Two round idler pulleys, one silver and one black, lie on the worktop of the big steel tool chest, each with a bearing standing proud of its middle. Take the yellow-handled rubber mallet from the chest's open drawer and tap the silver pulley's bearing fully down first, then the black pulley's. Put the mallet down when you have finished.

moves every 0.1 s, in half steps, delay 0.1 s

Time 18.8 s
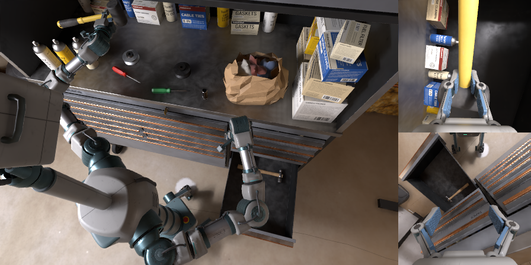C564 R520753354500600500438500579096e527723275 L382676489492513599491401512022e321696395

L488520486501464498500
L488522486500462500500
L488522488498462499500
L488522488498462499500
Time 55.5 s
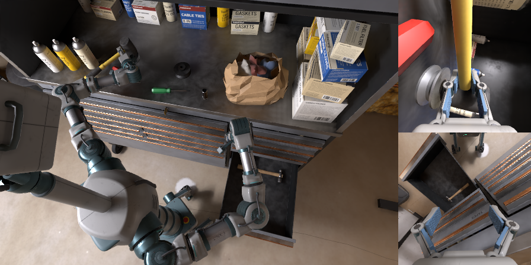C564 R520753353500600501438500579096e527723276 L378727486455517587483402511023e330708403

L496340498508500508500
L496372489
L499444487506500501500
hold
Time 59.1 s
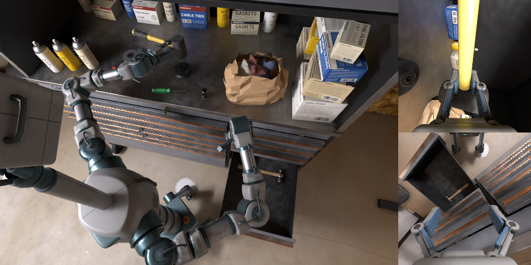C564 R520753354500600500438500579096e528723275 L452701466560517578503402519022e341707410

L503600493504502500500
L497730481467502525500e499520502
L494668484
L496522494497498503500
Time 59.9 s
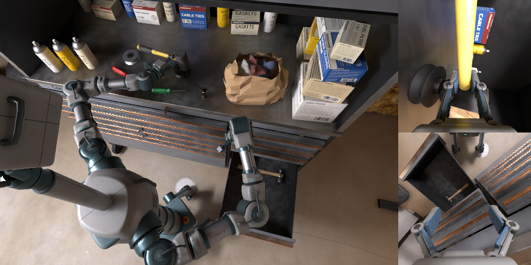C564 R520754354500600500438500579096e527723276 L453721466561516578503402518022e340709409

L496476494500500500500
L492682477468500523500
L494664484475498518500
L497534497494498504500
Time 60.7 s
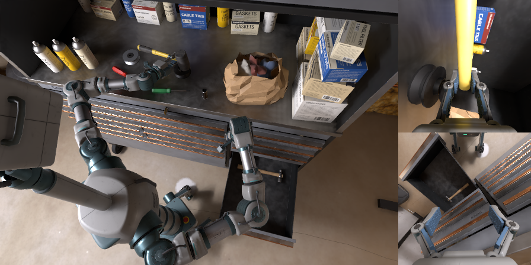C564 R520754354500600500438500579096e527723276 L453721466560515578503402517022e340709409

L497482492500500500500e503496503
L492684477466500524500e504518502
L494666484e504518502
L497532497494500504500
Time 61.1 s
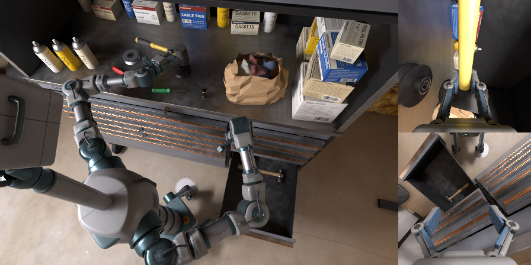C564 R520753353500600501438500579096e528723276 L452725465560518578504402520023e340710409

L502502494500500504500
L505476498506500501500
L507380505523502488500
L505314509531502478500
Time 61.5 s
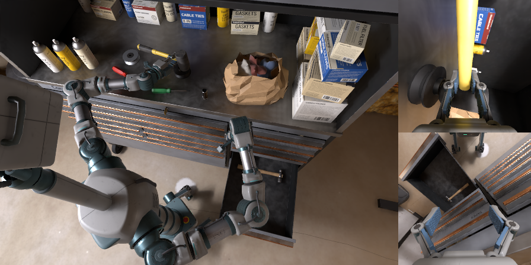C564 R521754354500600500438500579096e527723276 L453715466561511579500401513022e340709409

L497482492500500500500
L492680477466500523500
L494664484
L497530497496500505500
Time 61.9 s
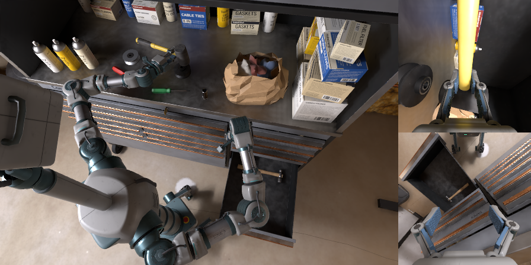C564 R520753353500600501438500579096e528723276 L452725465560518578504402520023e340710409

L502502494500500504500
L504474500506500502500
L506380507523500488500
Re498500504 L505314509531500478500e507478503
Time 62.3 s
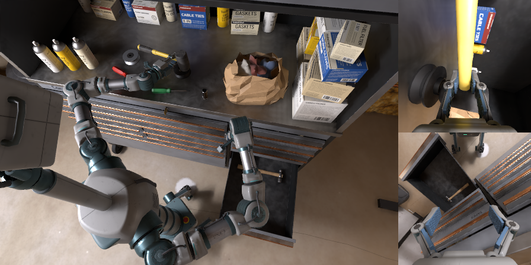C564 R520754354500600500438500579096e527723276 L453721466560516578503402517022e340710409

L498482490500500500500e504490502
L492682477466500523500
L494664484
L498532495496500505500
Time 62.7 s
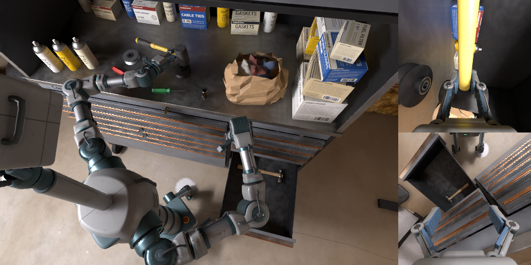C564 R520753353501600501438500579096e528723275 L452725465560518578503402520023e340710409

L502502494499502506500
L504474500506502502500
L506380507521500487500
L505316509532500477500
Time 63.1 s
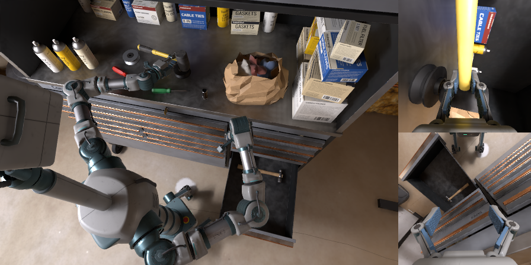C564 R520754354500600500438500579096e527723276 L453721466560516578503402517022e340709409

L497480492500500500500
L492682477467500525500
L494662482
L498534495495500502500
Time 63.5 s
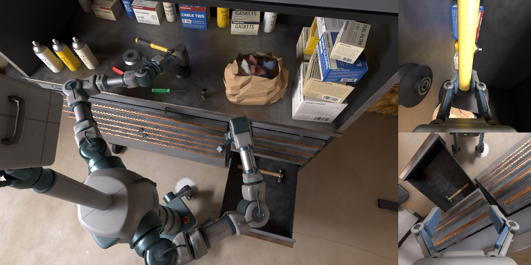C564 R520753353500600501438500579096e528723276 L452725465560518578504402519023e340711409

L504502495498502504500
L507476499506502502500
L508380506523500488500
Re498500504 L505314509531500478500e507478503
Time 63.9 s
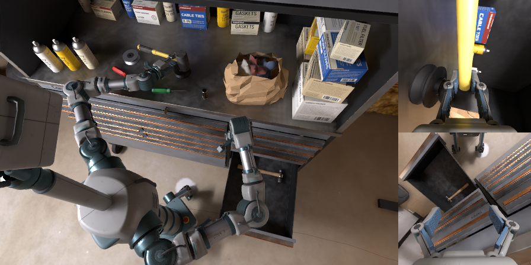C564 R520754354500600500438500579096e527723276 L453716466561511579500401513022e340710409

L497480492498500499500e502490501
L492682477466500523500
L492666483474500519500
L497532497496500505500
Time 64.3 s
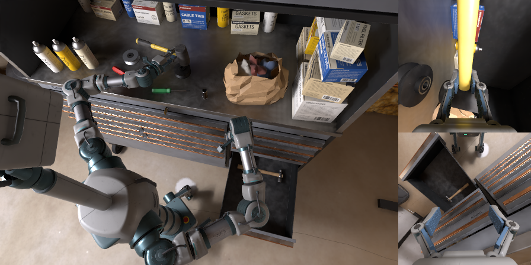C564 R520753353500600501438500579096e528723276 L452725465560518578504402520023e340710409

L502502496500500504500
L504480500503500503500
L504408500504500500500
L502340496508500497500
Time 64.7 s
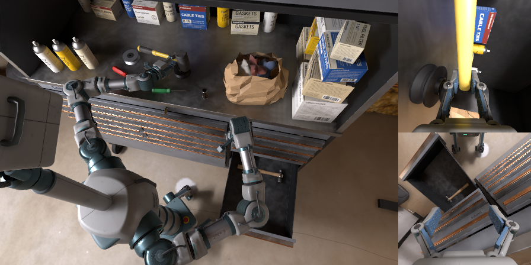C564 R521754354500600500438500579096e527723276 L453719466560517578504402519022e340709409

L498374488
L496446489
L500488496
hold
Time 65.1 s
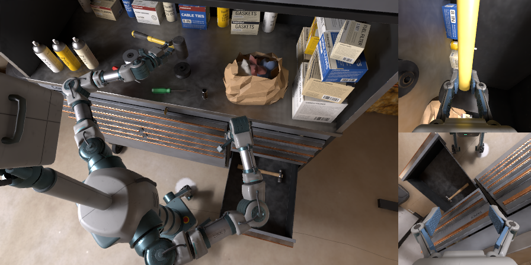C564 R520753353500600501438500579096e528723275 L452703465560516578503402517022e341707410

L501492498503500497500
L499468506518500484500
L501470509527500479500
L498604495497500501500
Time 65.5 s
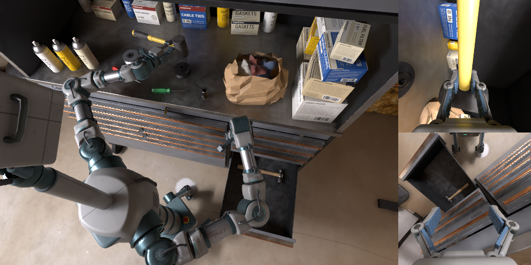C564 R520753354500600500438500579096e527723275 L453699467561505579496401509022e341708410

L495732481465500526500
L494668482
L497526492494500504500
L506502492499502506500
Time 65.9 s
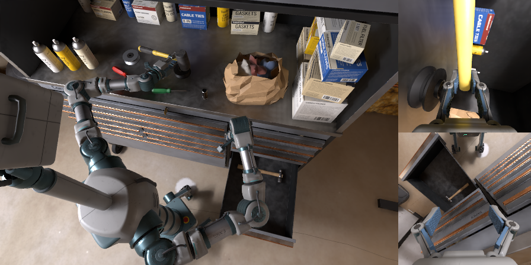C564 R520753353501600501438500579096e527723276 L451726466560516578501402520024e340711409

L507474499506502502500
Re498502506 L508382508522500490500e504482502
L504318511532500481500
L497482492499500502500
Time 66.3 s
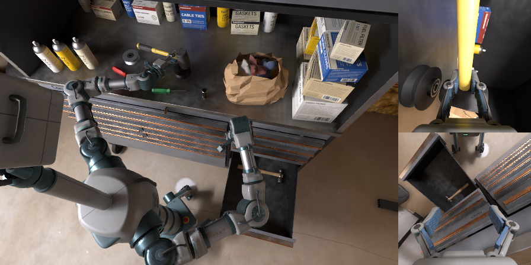C564 R521754354500600500438500579096e527723276 L453706468561503579495400507022e340708409

L493682475466500524500
L493662482
L497528497497500503500
L504502495499502508500
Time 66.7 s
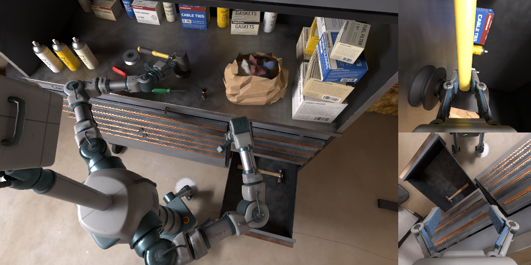C564 R520753353501600501438500579096e527723276 L452726465560517578501402520023e340710409

L505476498506502502500
L506382507521502487500
L502316512531500478500
L497482492500500500500
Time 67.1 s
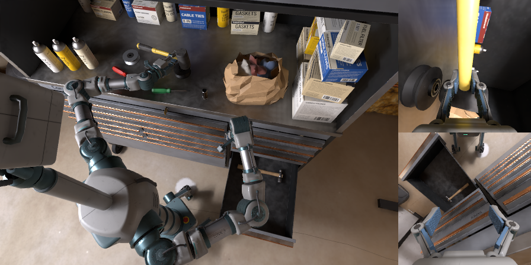C564 R521754354500600500438500579096e527723276 L453710467561506579496401510022e340709409

L494684473468500523500
L494664482474500519500
L499528497494500504500
L504502495497502507500
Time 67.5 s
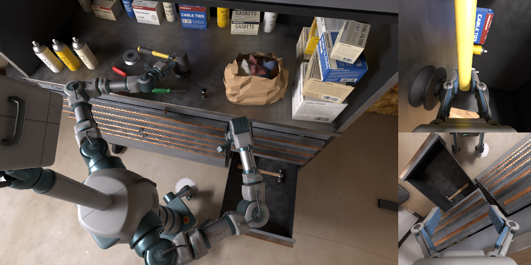C564 R520753353501600501438500579096e527723276 L452726465560517578501402520023e340711409

L505476498506500501500e503494503
L506382507523500488500e503486503
L504316511531500478500e505482504
L497482492500500500500e503496503
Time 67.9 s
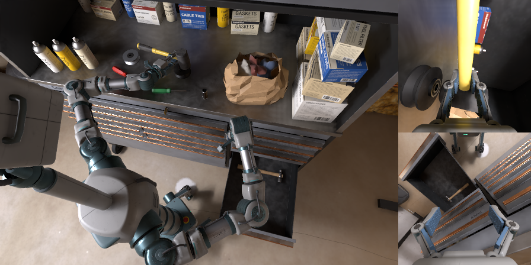C564 R520754354500600500438500579096e527723276 L453706468561503579495400508022e340709409

L493682475468500523500
L494662482474500519500
L498528495494500504500
L504504495497502507500
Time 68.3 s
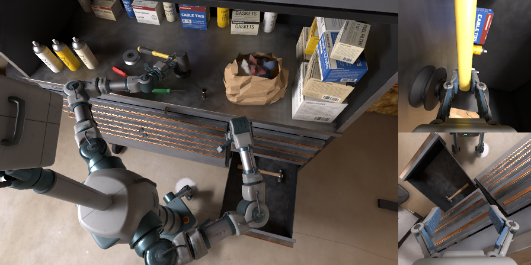C564 R520753353501600501438500579096e527723276 L452726465560516578501402520023e340710409

L504476500506502502500
L508382508523502488500
L504316511531500478500
L497482492500500500500
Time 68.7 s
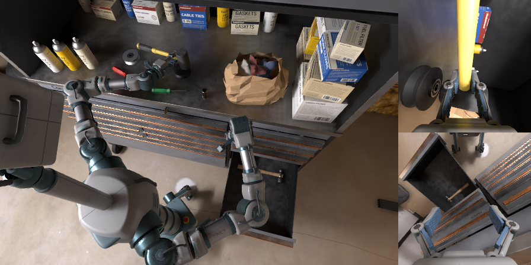C564 R520753354500600500438500579096e527723276 L453706468561503579495400508022e340709409

L493682475466500523500
L494662482
L498528495496500505500
L504504495499502508500
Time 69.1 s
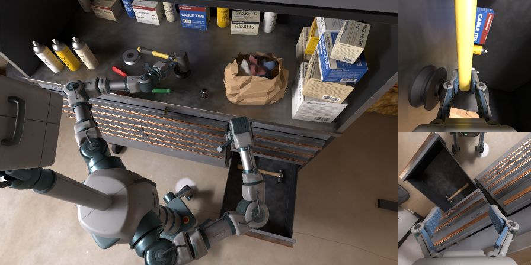C564 R520753353501600501438500579096e527723276 L452726465560516578500402520023e340711409

L504476500506500502500
L506382507520500489500
Re499498502 L504318511531500478500e506478502
L497484492500500500500e502492501
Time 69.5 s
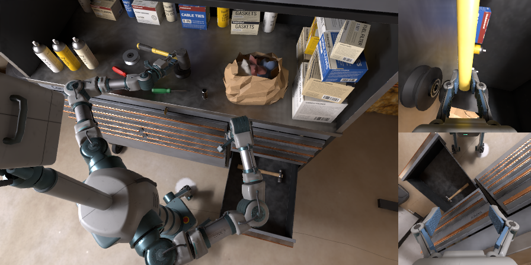C564 R520753354500600500438500579096e527723276 L453706468561503579495400508022e340709409

L493682475468500523500e506516502
L494664482474500519500
L498532495494500504500
L504502495500502504500
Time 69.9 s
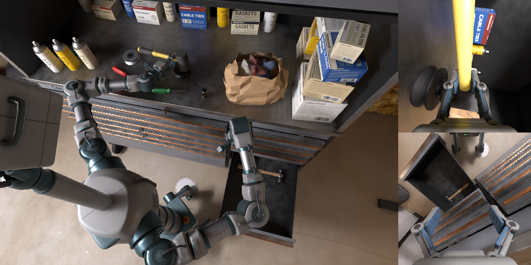C564 R520753353501600501438500579096e527723276 L452726465560517578501402520023e340710409

L506476501506502502500
L508382508522500490500
L502318510530500480500
L495484491498500499500
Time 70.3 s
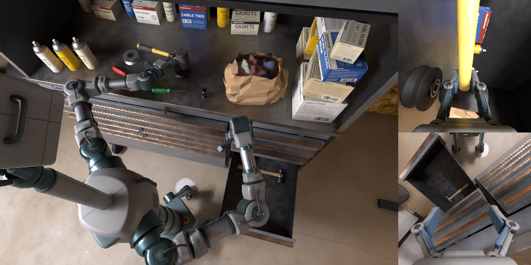C564 R521754354500600500438500579096e527723276 L453711467561506579497401510022e340709409

L493680475466500523500
L495664481
L497530497497500503500
L505502498502502505500
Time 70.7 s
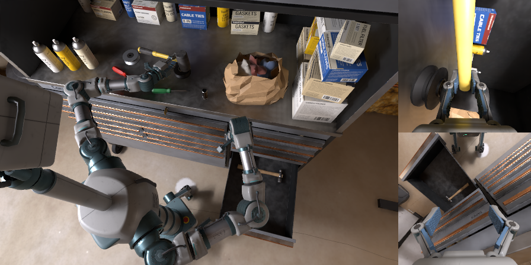C564 R520753353501600501438500579096e527723276 L452726465560517578501402520023e340711409

L506476501506500502500
L507382509520500489500
Re499498502 L504318511532500481500e506478502
L495482491500500500500
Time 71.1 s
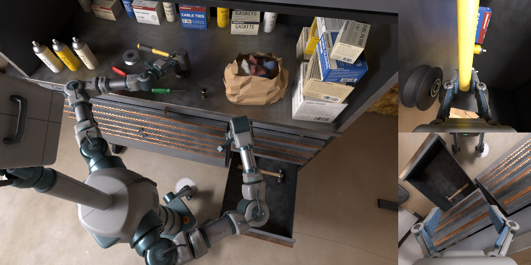C564 R521754354500600500438500579096e527723276 L453711468561506579496401510022e340709409

L493682475466500523500
L494664482474500519500
L498532495496500505500
L504502495500502504500
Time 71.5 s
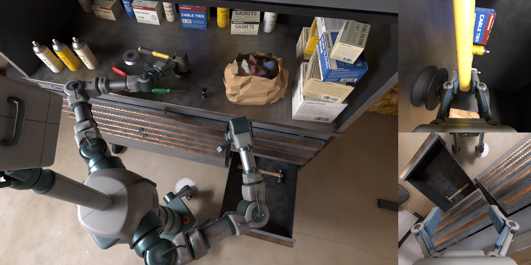C564 R520753353501600501438500579096e528723276 L452727465560517578501402520023e340711409

L505480498503502503500
L504408500504500502500
L499340497507500499500
L496374489
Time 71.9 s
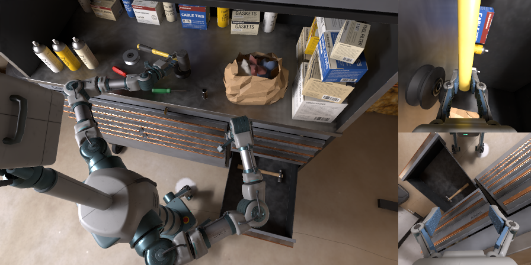C564 R521754354500600500438500579096e527723276 L453715466560515578503402517022e340708409

L496448489
L500490496502500496500
hold
hold
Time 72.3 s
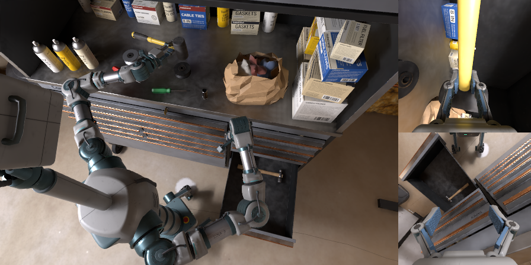C564 R520753353500600501438500579096e528723275 L452704465561514578501401516022e340708409

hold
hold
L499492491
hold
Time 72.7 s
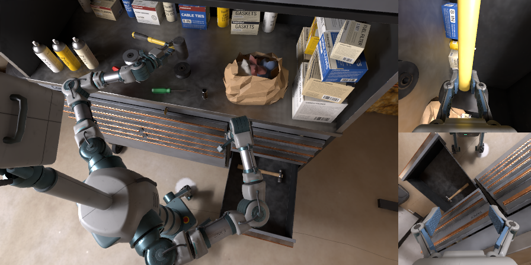C564 R520753353500600500438500579096e528723275 L452704465561514578501401516022e340708409

hold
hold
hold
L498466506519498486500
